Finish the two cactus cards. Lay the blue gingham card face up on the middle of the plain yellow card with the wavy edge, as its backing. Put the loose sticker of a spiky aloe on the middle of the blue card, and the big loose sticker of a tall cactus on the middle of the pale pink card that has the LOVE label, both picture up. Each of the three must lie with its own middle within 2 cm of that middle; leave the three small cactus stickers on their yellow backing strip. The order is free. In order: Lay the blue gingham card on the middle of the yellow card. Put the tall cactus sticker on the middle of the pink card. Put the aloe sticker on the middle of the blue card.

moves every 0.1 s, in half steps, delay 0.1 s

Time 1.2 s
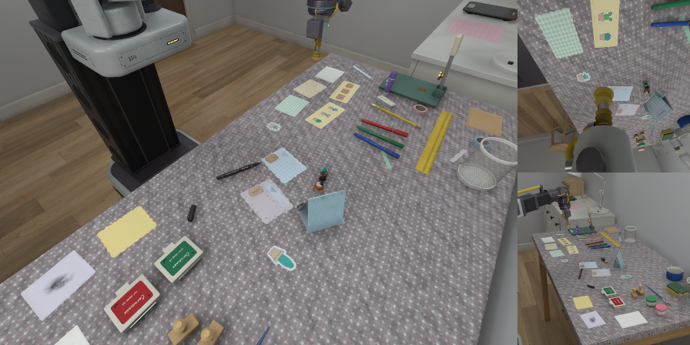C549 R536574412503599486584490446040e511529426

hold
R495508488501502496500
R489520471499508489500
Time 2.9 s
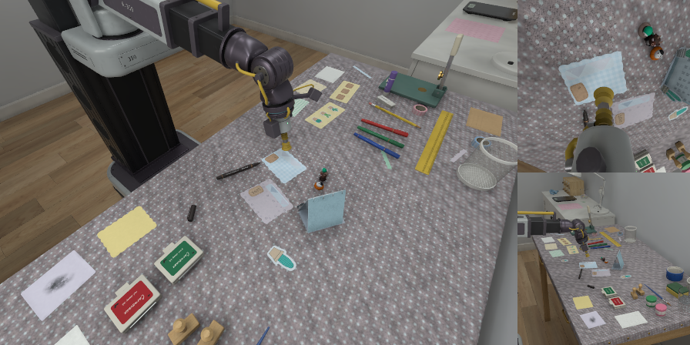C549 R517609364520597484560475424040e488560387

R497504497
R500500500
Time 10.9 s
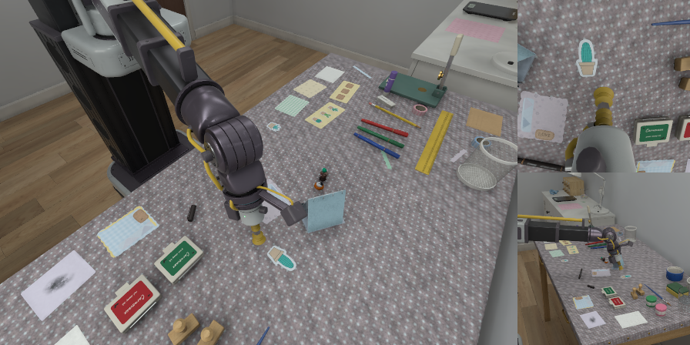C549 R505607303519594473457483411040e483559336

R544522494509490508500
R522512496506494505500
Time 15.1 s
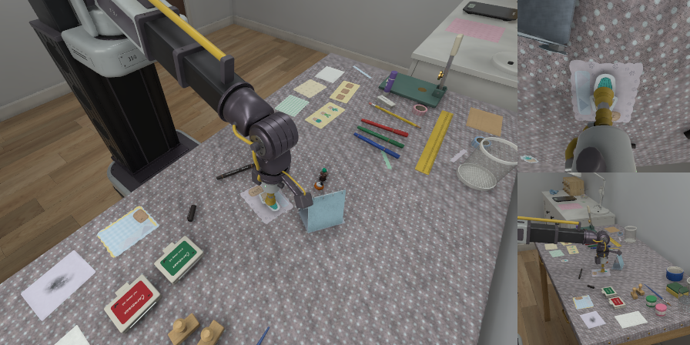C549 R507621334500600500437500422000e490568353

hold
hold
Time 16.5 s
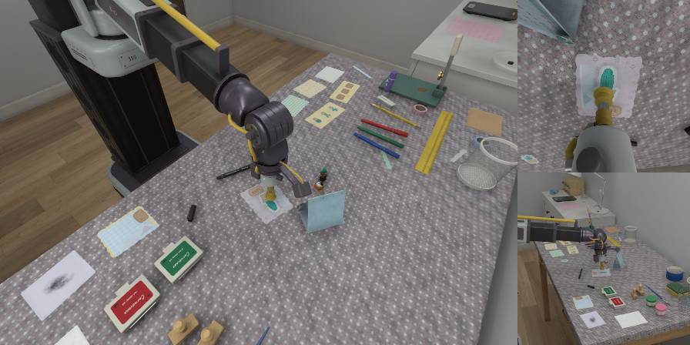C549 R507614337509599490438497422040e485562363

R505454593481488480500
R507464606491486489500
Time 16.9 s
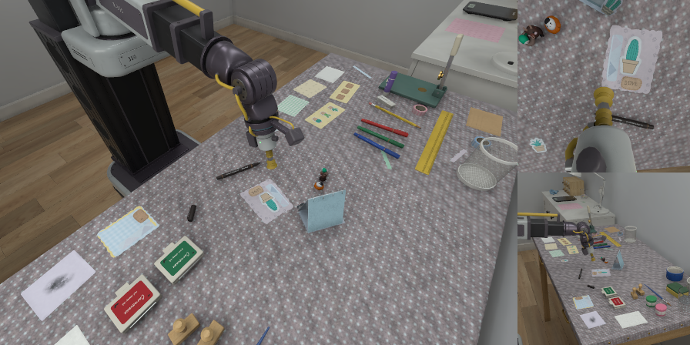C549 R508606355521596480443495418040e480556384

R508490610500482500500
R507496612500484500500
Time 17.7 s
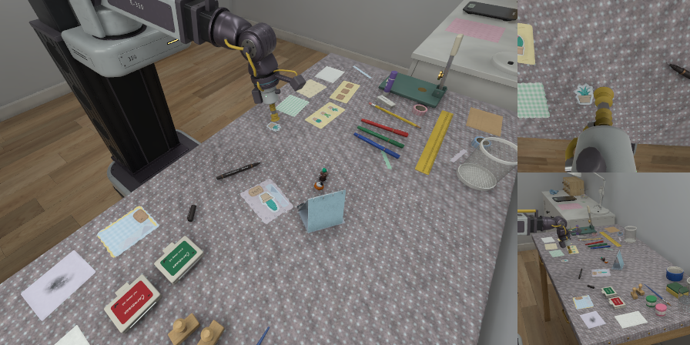C549 R511606395525596485463495407040e478557416

R502524542508488515500
R502514521
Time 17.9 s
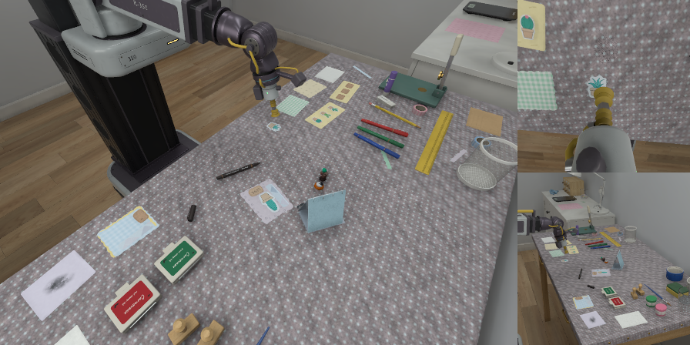C549 R512609401521597489467496406040e480559418

hold
hold
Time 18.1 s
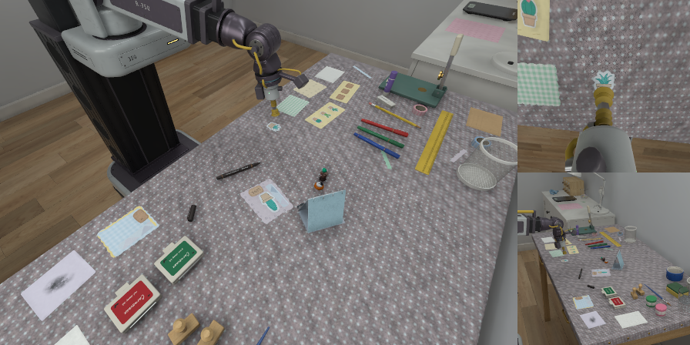C549 R512610402518598490469496405040e481559418

hold
R499516501505500510460
R497534500509500517500
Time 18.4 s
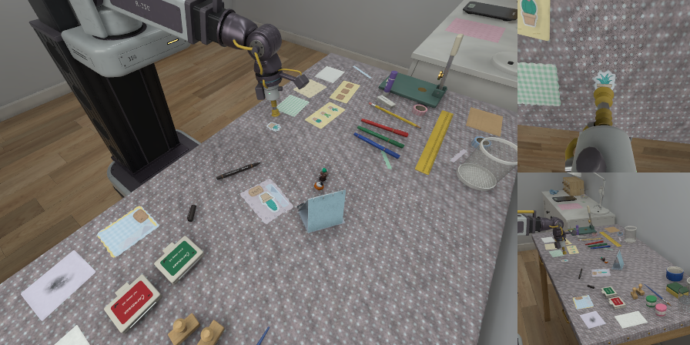C549 R512610402518598490469496405040e481560418

R500548500512500522500
R499550499512500522500
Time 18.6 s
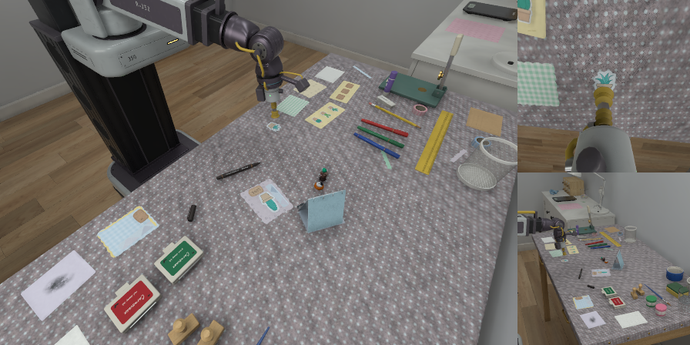C549 R511614402512599494469498405000e485563416

R500540500509500517500
R500528500
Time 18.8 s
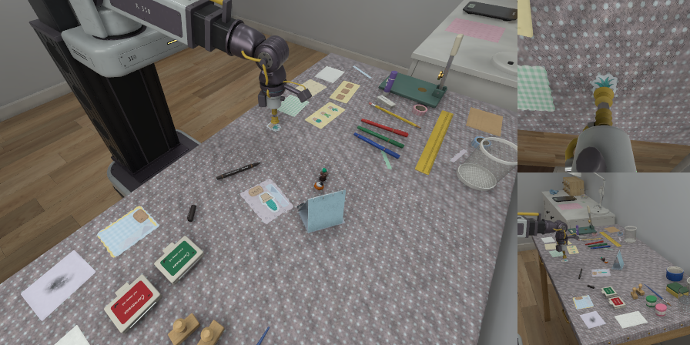C549 R511619402505600498469499405000e488566414

R500514500500500503500
hold
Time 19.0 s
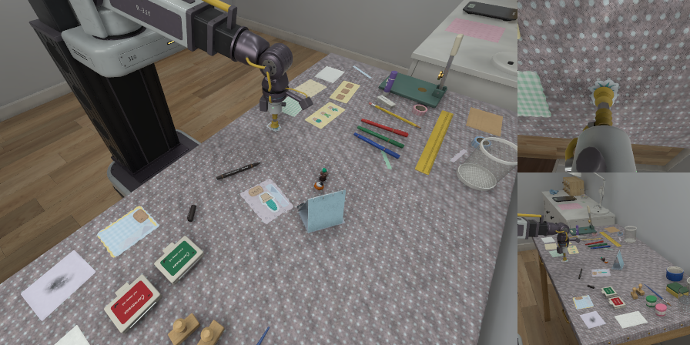C549 R511621402503600499469500405000e489568414

hold
R500488500498500496500
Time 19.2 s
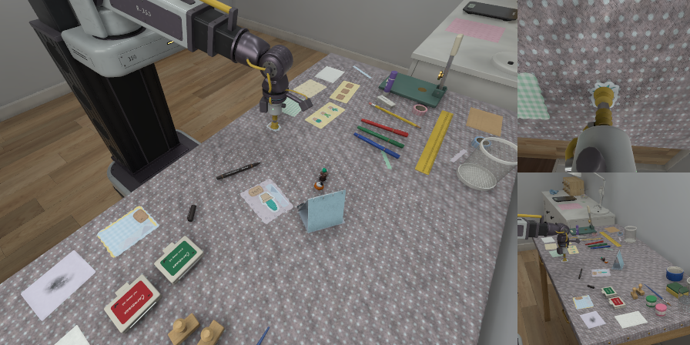C549 R511621402502600499469499405000e489568414

R499472499497500492500
R493450493491500483500
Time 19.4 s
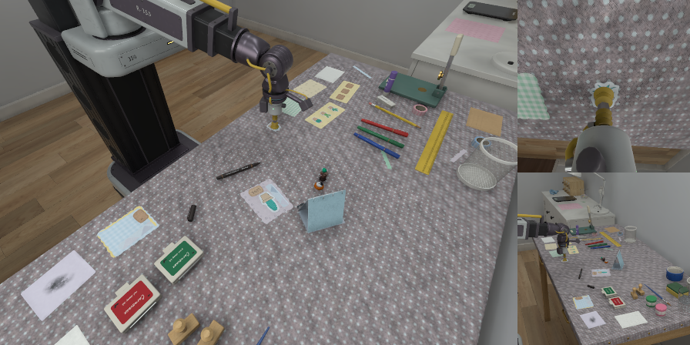C549 R512620402504600498469499405000e487566415

R488440486488500478500
R488454489489500482500
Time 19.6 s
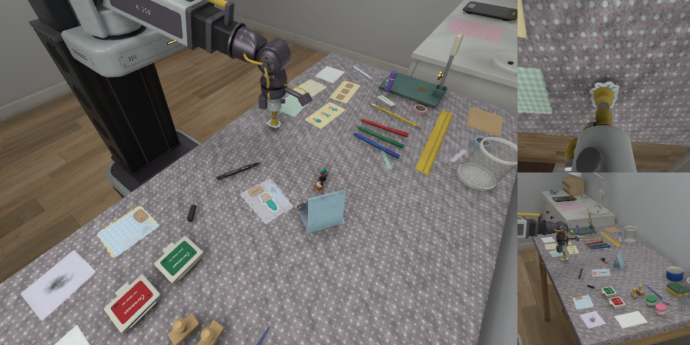C549 R511615402509599495469498405000e483562416

hold
hold
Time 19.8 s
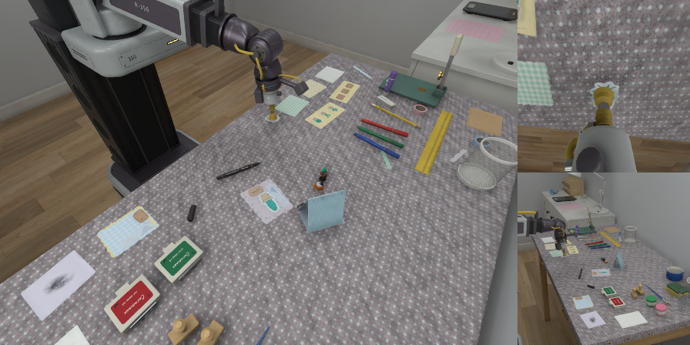C549 R510611400515599492469497405000e481560416

hold
hold
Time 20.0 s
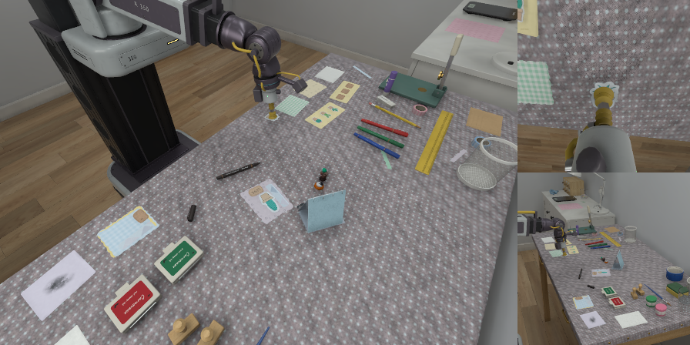C549 R510611400515599491469496405000e481560416

R484494482501516499500
R466486464503530497500
R445478442504542496500
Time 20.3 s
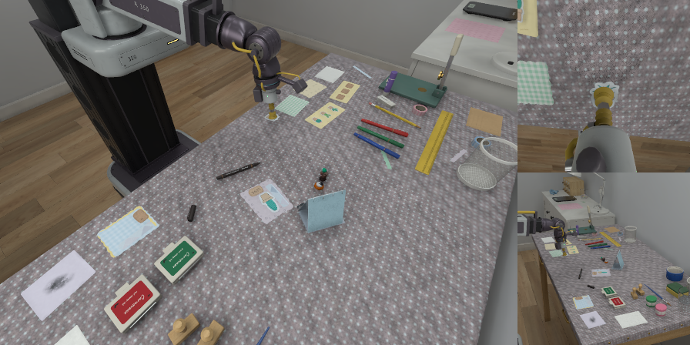C549 R507610398515598491461498408000e478559414

R436478431503542497500
R430480423503542500500
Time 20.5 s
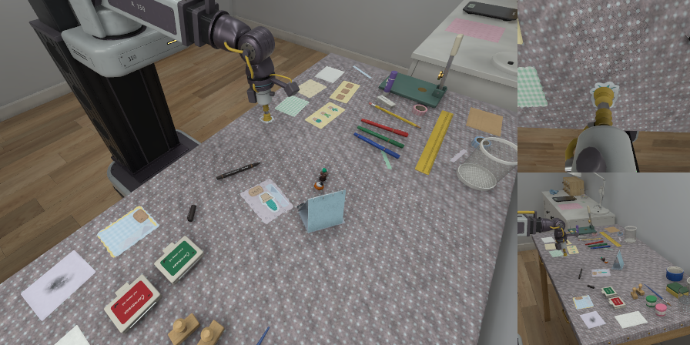C549 R503608393515598491452499413000e473557410

R427482420504542501500
R427486420506542503500
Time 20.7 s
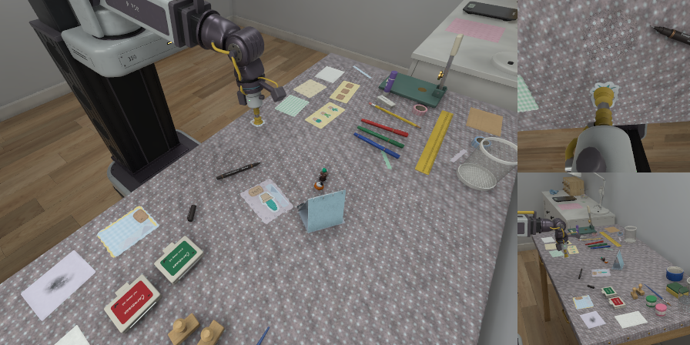C549 R496607386514598490440500420000e468556404

R425488422504542501500
R425492419501542499500
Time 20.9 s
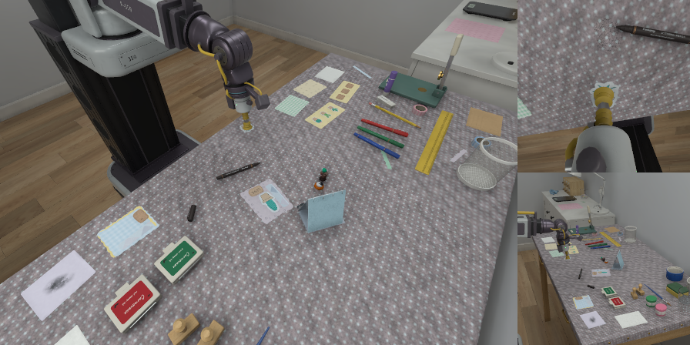C549 R487605377512599490427502431000e463555398

R425492419500542497500
R427494420498542496500
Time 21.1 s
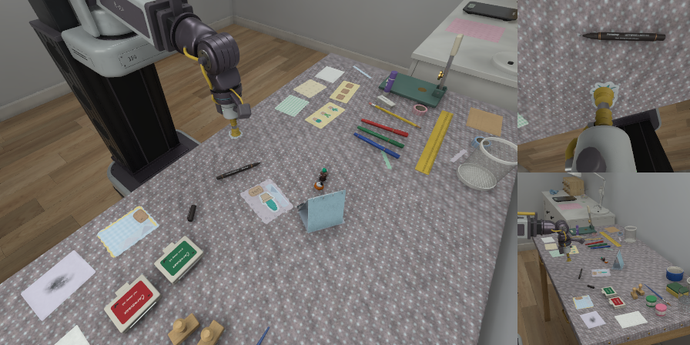C549 R482605371512599489421503439000e458554393

R427496420494542495500
R425500422493542493500
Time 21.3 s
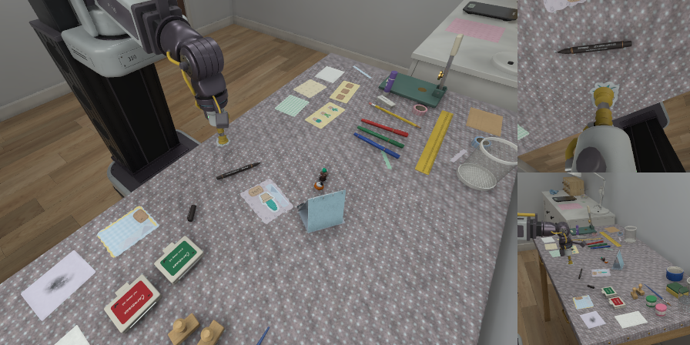C549 R473604361512598486412504454000e452554388

R425502422491540492500
R425504419491540489500
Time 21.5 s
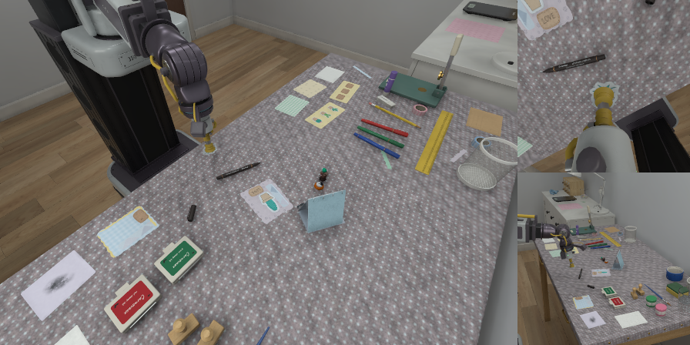C549 R468604356512598483407505463000e446554383

R425504419489538488500
R427508420492540490500
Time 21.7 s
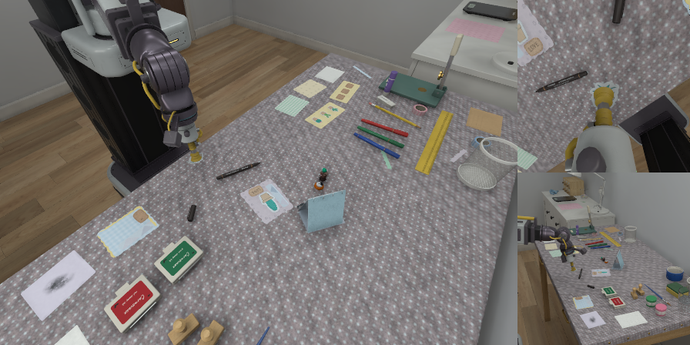C549 R461604348513597479404508475000e440555379

R427510420497540494500
R427514420501542496500
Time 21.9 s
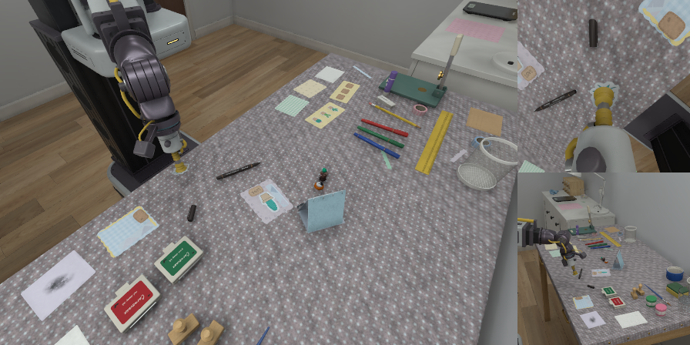C549 R452605339513596475401511490000e435556373

R428518422504542496500
R427524423510540498500
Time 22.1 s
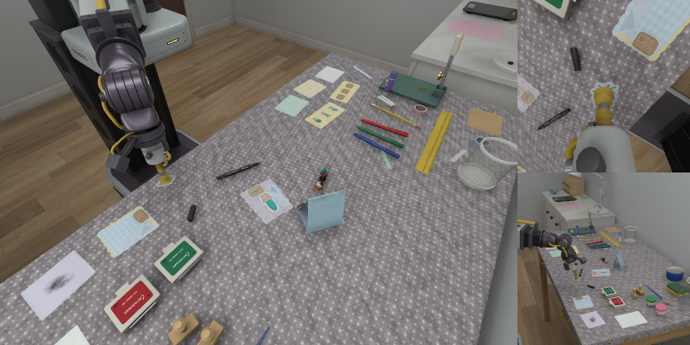C549 R447606333511596474401512501000e431557367

R430530426517536502500
R439538434523534504500
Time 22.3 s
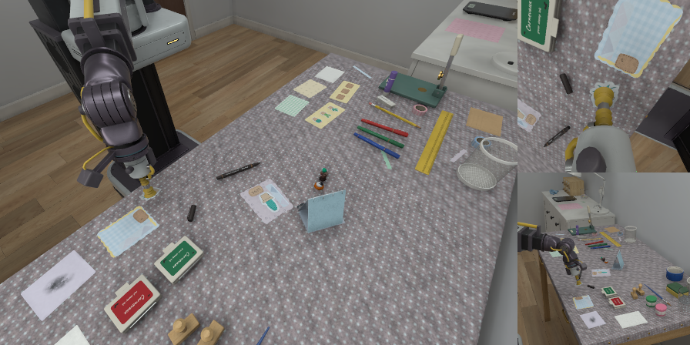C549 R438610324508597478402512517000e427559359

R450542444527532506500
R465544461529528507500
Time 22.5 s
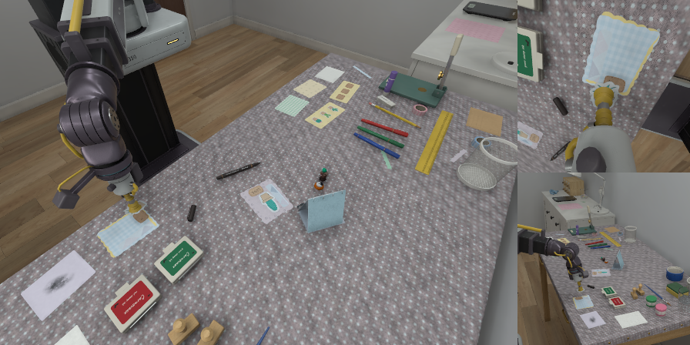C549 R434613320505598483404510525000e424562350

R478542477529522507500
R490534491522512506500
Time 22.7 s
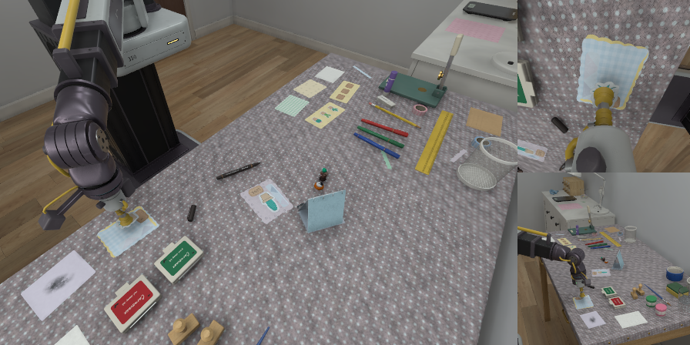C549 R431617316502600492406505534000e424565343

R497522497513506504500
R500510500
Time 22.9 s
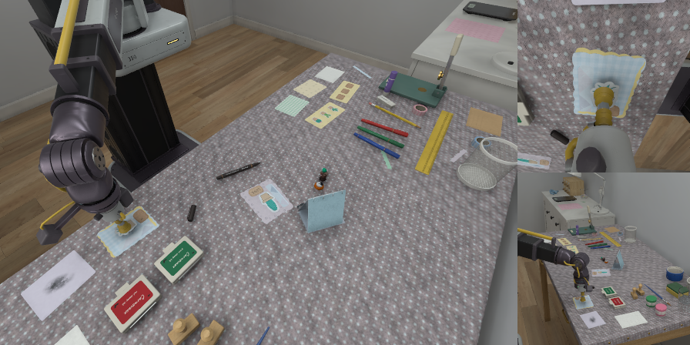C549 R430620316500600499407501538000e424567340

hold
hold
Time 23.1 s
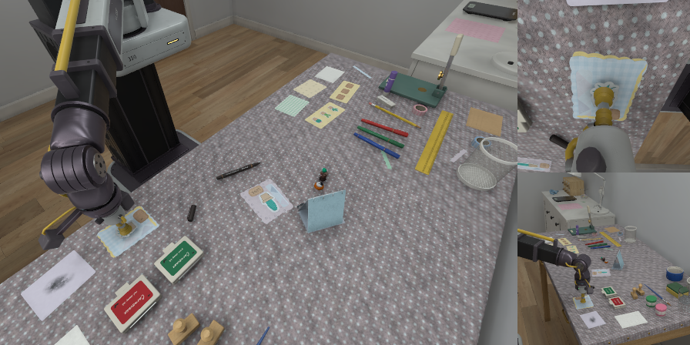C549 R430621316500600500408500539000e424568339

hold
R500500500500500500530
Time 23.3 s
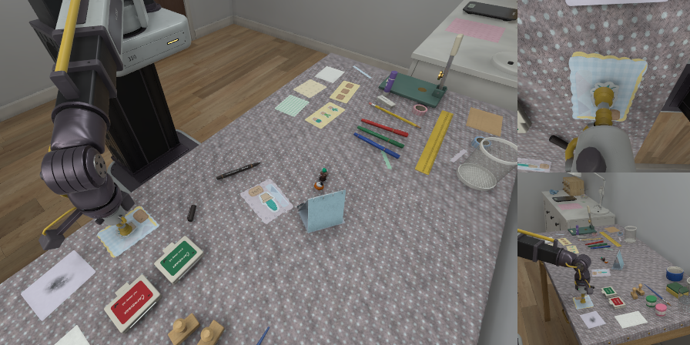C549 R430621316500600500408500539000e424568339

hold
hold
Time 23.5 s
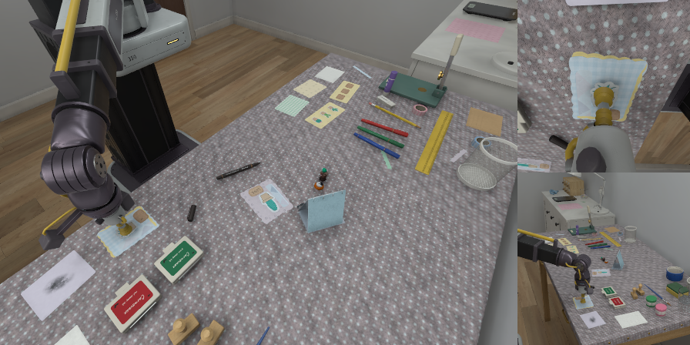C549 R430621316500600500408500539040e424568339

hold
hold
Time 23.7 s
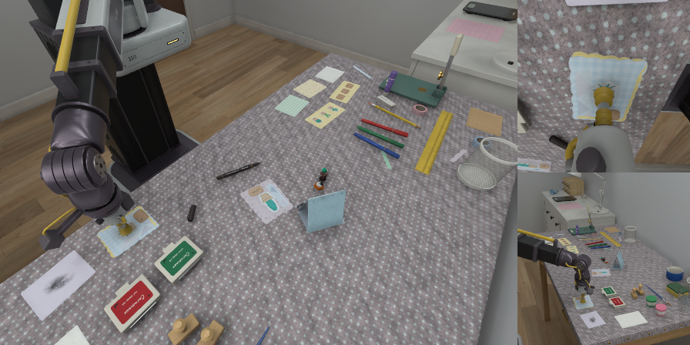C549 R430621316500600500408500539040e424568339

hold
R500494500497500500500
R500486500494500497500
R500474500487500496500
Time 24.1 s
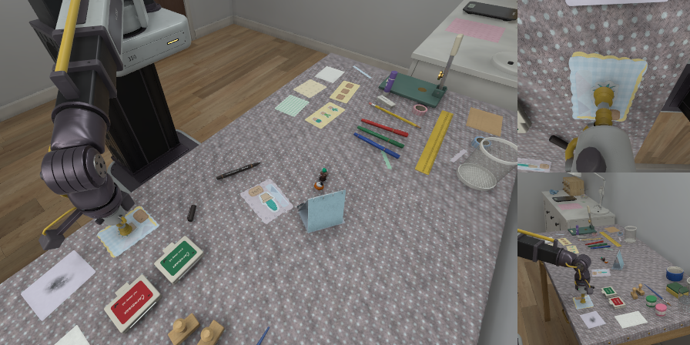C549 R431620316500600499408501539040e424567340

R500458500476500494500
R500444506466500490500
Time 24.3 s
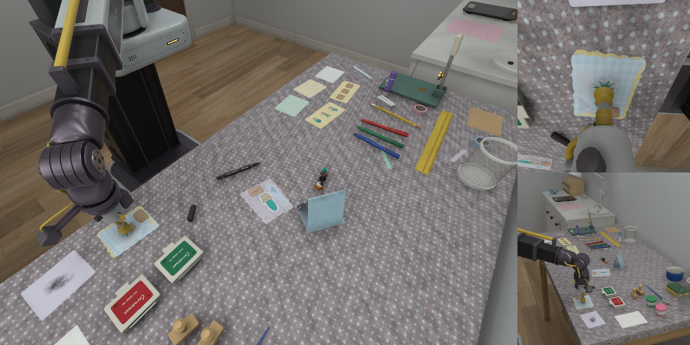C549 R430618316501600495408503538040e423564343

R498430511461500489500
R495424517467500492500
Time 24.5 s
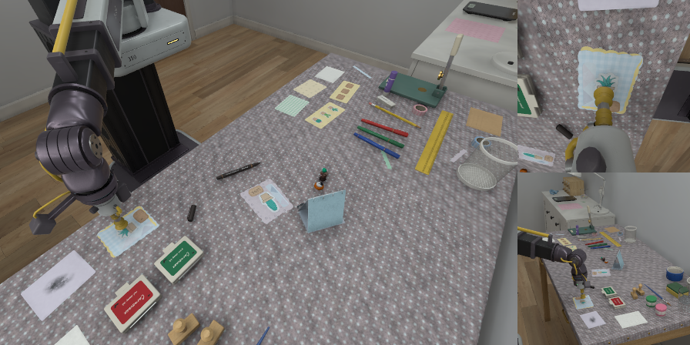C549 R431612316505598483408511538040e421560350

R493422523480500495500
R492428530
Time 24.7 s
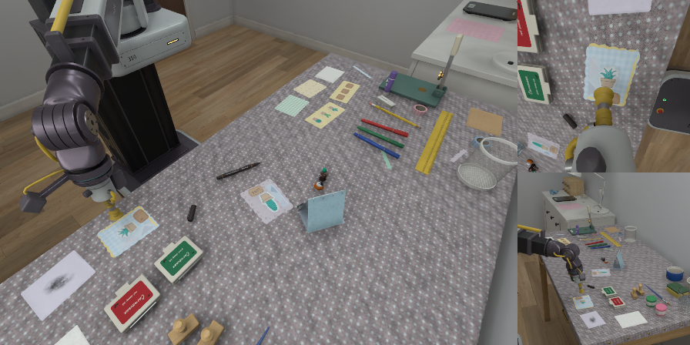C549 R430604318507596473408517536040e420554356

R491434537
R491442540
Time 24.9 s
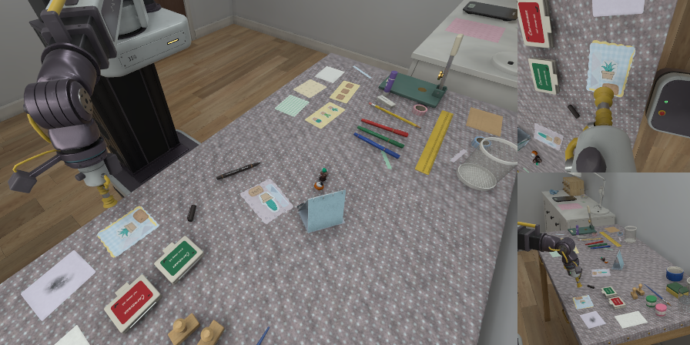C549 R429598321507595471408518536040e419549360

R489454539501500501500
R492470530
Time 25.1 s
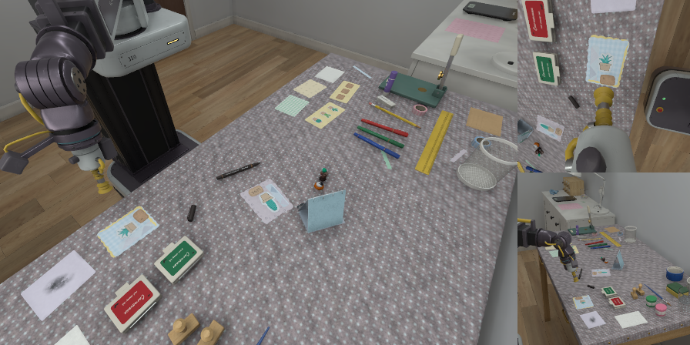C549 R428592325507596471408518536040e418545363

hold
R499496504
